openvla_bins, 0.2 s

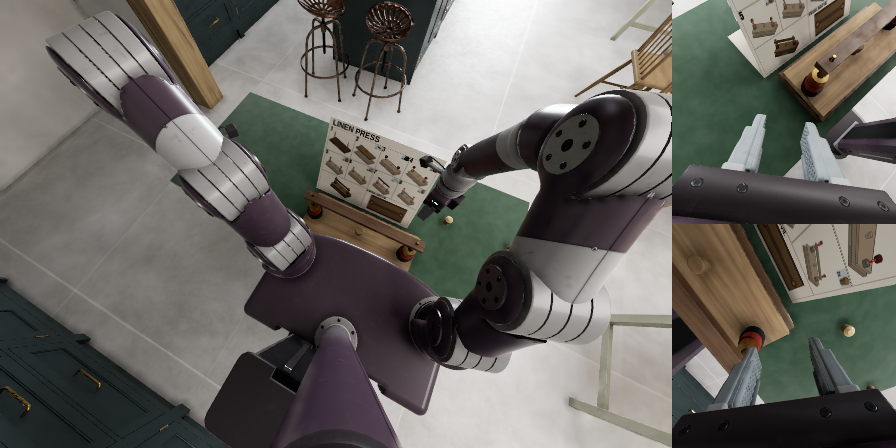R 279 -46 671, -1 36 93, 70 -66 27, 56. L -249 -161 692, 56 17 81, 22 91 -35, 42. Base. Camera 860, 0 -36 -93

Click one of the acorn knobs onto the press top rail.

157 125 139 128 132 138 153 128 128 128 128 128 127 115 128 128 128
